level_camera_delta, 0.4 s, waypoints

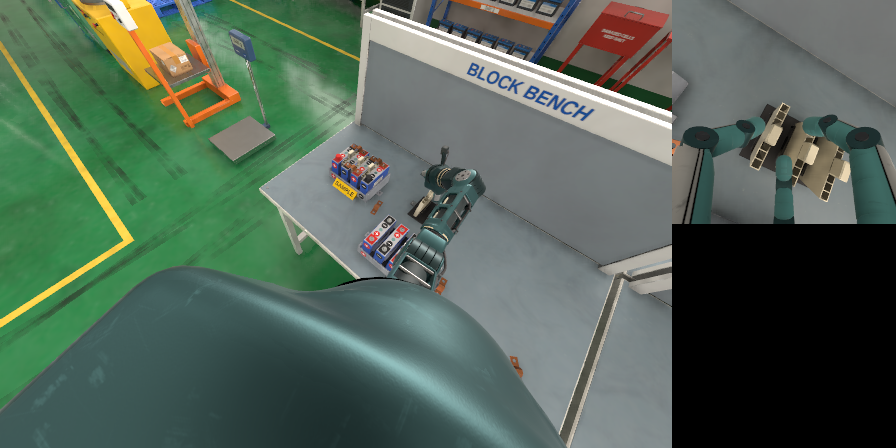R 373 648 527, 34 82 45, 74 6 -67, 46, tips 0 -31 153, 27 16 153, -27 16 152. Base. Camera 822, 0 87 49, 100 0 0

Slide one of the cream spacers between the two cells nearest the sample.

R504532501499498500501t500500500i500500500m500500500 B500500500
